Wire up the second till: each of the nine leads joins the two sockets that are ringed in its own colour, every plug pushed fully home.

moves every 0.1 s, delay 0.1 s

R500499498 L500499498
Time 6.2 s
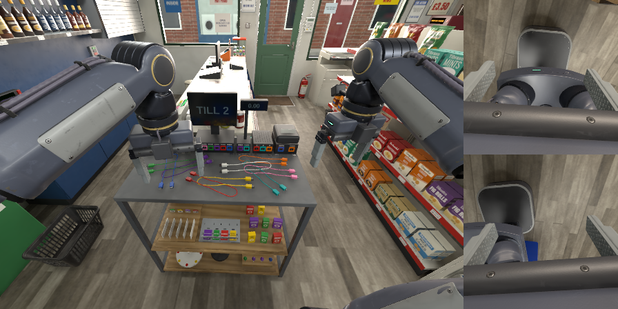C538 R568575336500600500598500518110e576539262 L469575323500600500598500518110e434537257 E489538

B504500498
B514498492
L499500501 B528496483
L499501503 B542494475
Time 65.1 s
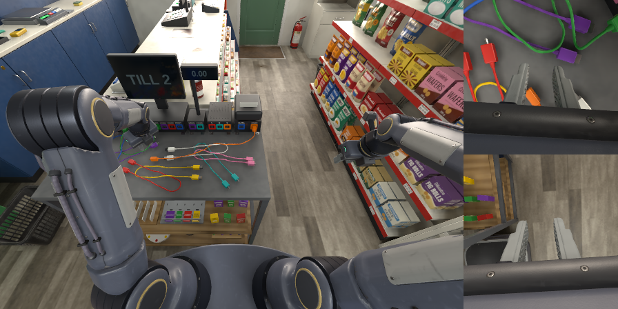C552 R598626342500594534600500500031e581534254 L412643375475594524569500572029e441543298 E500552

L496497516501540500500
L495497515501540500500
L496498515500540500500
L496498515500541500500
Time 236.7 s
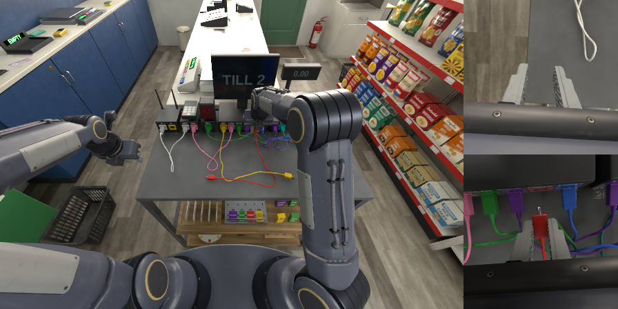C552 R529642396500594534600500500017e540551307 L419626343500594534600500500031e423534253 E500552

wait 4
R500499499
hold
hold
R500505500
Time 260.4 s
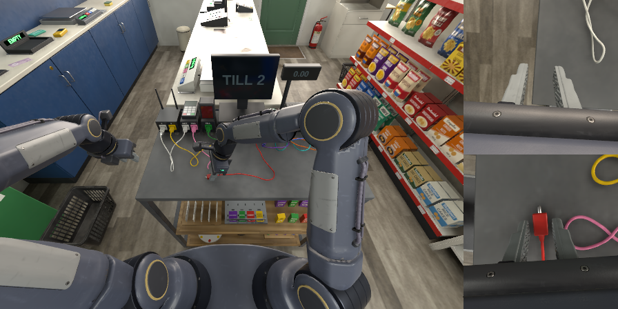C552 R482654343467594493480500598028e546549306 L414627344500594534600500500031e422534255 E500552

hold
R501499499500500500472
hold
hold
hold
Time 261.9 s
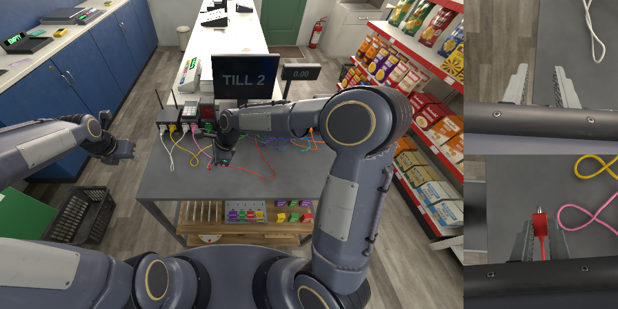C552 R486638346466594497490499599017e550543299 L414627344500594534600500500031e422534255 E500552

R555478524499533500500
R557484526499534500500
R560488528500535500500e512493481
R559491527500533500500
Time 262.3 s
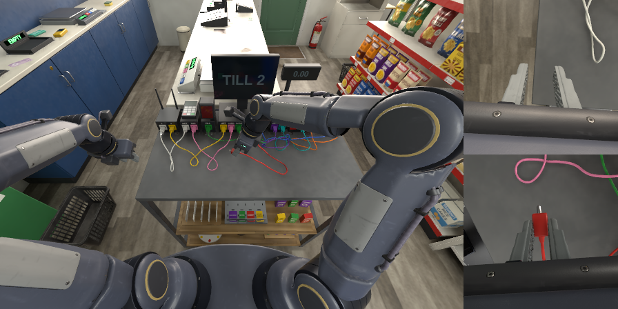C552 R509630356468594512538501593017e560538289 L414627344500594534600500500031e422534255 E500552

R557494528500532499500
R559497531500532499500
R557501531501530499500
R557504532501529500500
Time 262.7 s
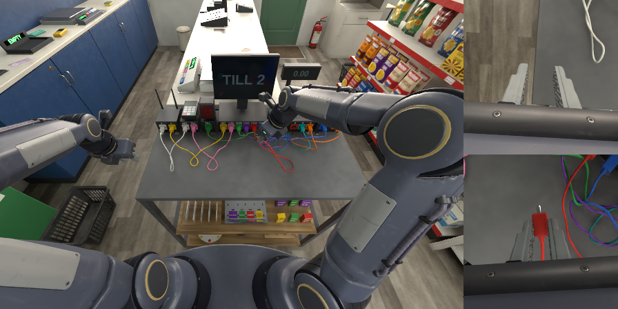C552 R534627369477594526576501565017e563537286 L414626344500594534600500500031e422534255 E500552

R556506532500528500500
R556507532500527500500
R556509533500527499500
R553511531501526499500
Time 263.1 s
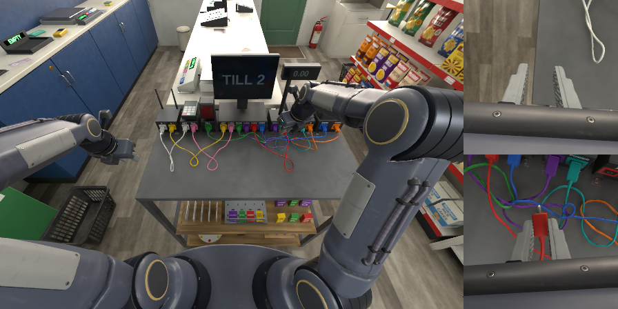C552 R556630381488594532594501533017e563540292 L414626344500594534600500500031e422534255 E500552

R545521526501521500500
R533530519501515500500
R520533511500508500500
R509527505
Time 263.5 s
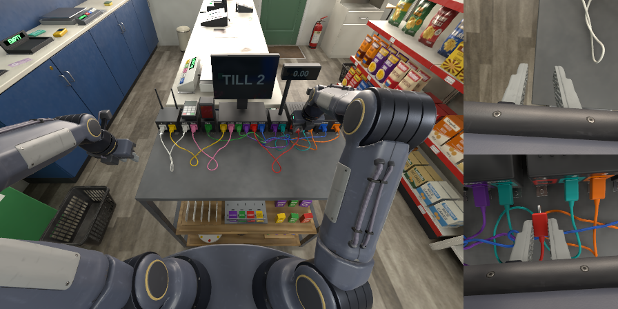C552 R576641393499594534600500501017e563548304 L414626344500594534600500500031e422534255 E500552

R503515500
hold
hold
hold
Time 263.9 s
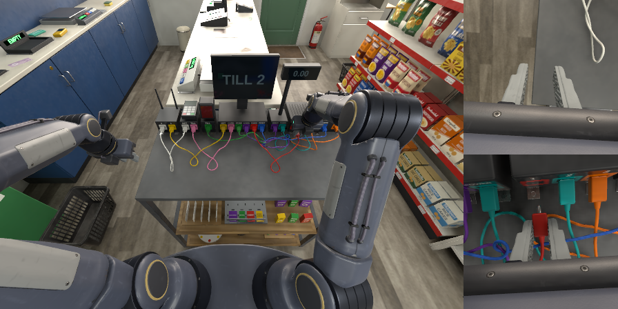C552 R577647394499594534600501500017e564551308 L414626344500594534600500500031e422534255 E500552

hold
R500500499
R499501503
R498502509
R498501514501500499500
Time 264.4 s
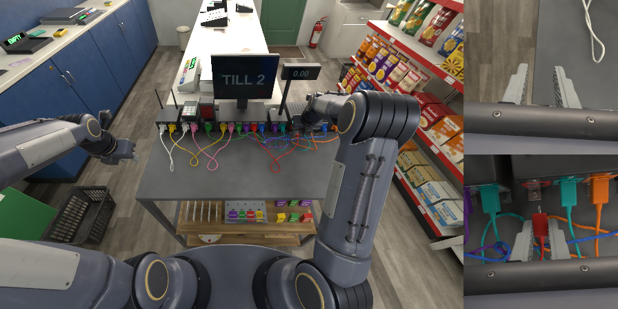C552 R577647395499594534600501500017e564552308 L414626344500594534600500500031e422534255 E500552

R499500516
R500499516502500500500
R501499516503501500500e496509510
R499499514504500501500
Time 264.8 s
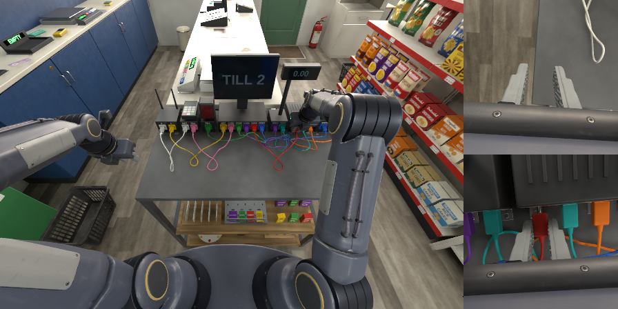C552 R577647402500594535600500500017e563556313 L414626344500594534600500500031e422534255 E500552

hold
hold
hold
R499499514504500499500
R499499518505500499500
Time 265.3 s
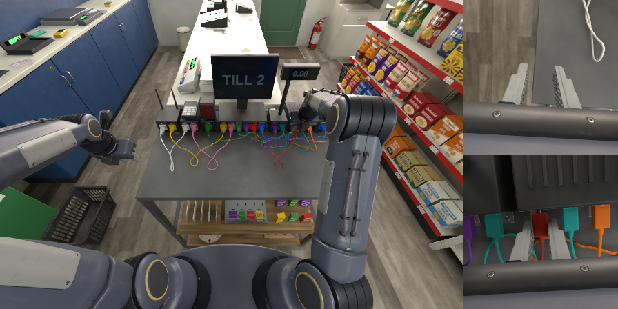C552 R577648403500594535600500500017e562557315 L414626344500594534600500500031e422535256 E500552

R499499516505500500500 L500500501
hold
hold
R499499507503500500500
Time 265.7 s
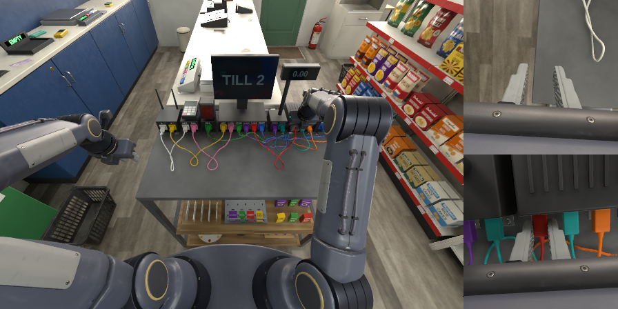C552 R577648404500594535600500500017e562558316 L414626345500594534600500500031e422535256 E500552

R499499501500500500510
R499499499500500500509
hold
hold
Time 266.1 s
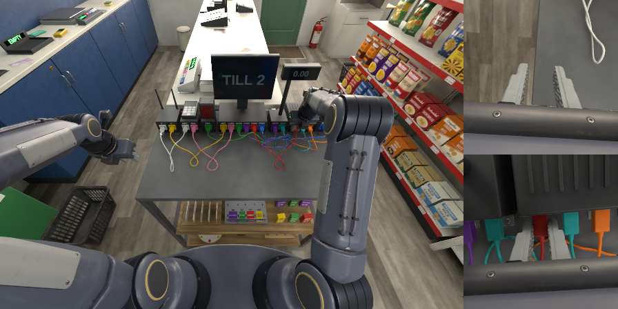C552 R577648403501594534600500500024e562557314 L414627344500594534600500500031e422535255 E500552

R501497498
R501489495
R501481491
R502474481
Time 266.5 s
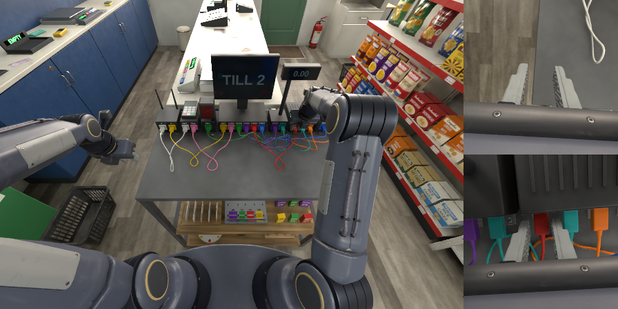C552 R577645402500594534600500500026e562556313 L414626344500594534600500500031e422534255 E500552

R504470471
R507473459500500500503
R509479450
R510482444
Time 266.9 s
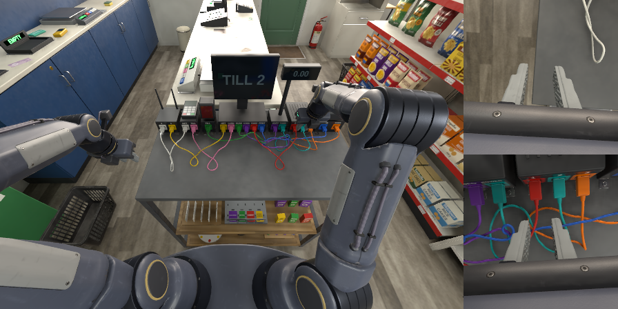C552 R578635391501594535600500500026e563546301 L414627344500594534600500500031e422534255 E500552

R509483445
R510483445
R511483446499500500503
R510483448
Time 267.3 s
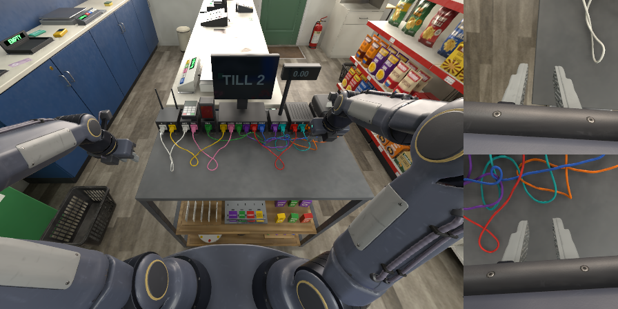C552 R583627365500594535600500500032e569535279 L414626344500594534600500500031e422535255 E500552

R509484451
R507488462
R506492474
R503496487
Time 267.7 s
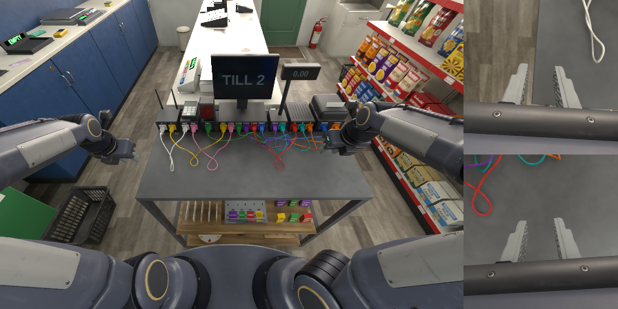C552 R586621348500594535600500500032e579534257 L414626344500594534600500500031e422535255 E500552

hold
hold
hold
hold
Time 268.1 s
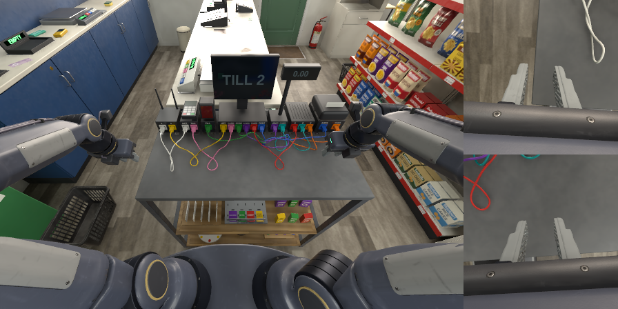C552 R586620345500594534600500500032e581534253 L414626344500594534600500500031e422535255 E500552

hold
R499499498
hold
hold
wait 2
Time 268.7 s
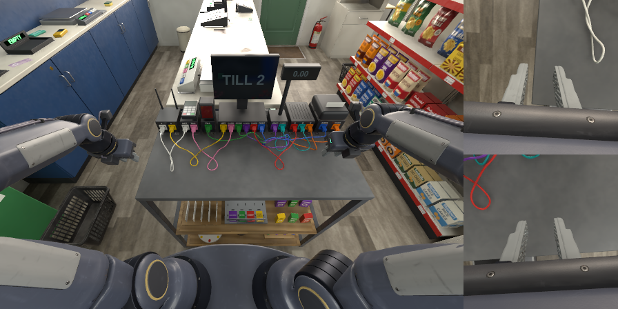C552 R586620345500594534600500500032e581534253 L414626344500594534600500500031e422535255 E500552

hold
hold
hold
hold
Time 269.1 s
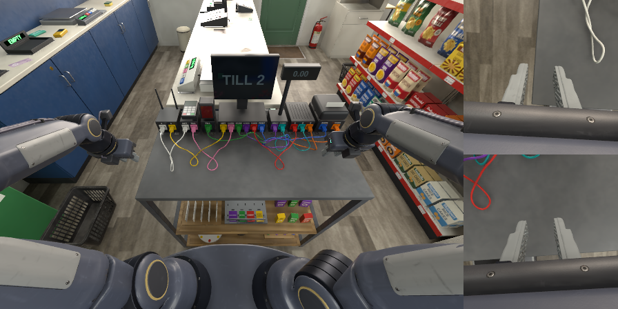C552 R586620345500594534600500500032e581534253 L414626344500594534600500500031e422535255 E500552

hold
hold
hold
hold
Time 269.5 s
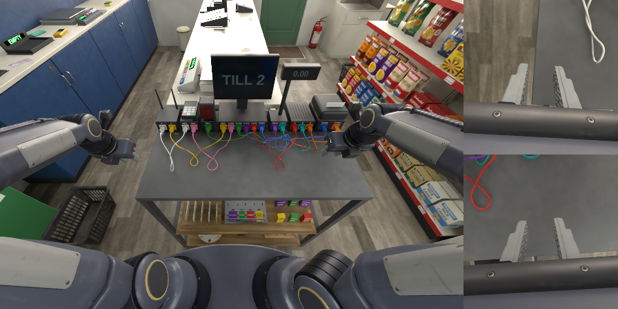C552 R586620345500594534600500500032e581534253 L414626344500594534600500500031e422535255 E500552

done
